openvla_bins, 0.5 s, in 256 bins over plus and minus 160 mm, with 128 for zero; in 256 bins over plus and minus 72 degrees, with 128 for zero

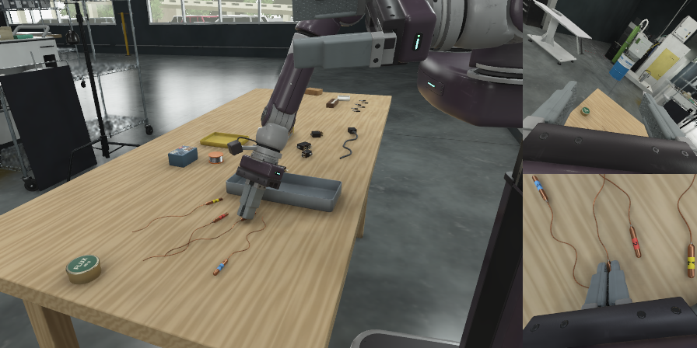R -34 87 823, -32 95 5, -72 -28 63, 7. L 46 -159 397, -99 4 12, 5 -74 67, 94. Base. Camera 431, -2 -91 -41

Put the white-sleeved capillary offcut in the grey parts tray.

139 76 111 128 148 136 0 128 128 128 128 128 128 255 128 128 128
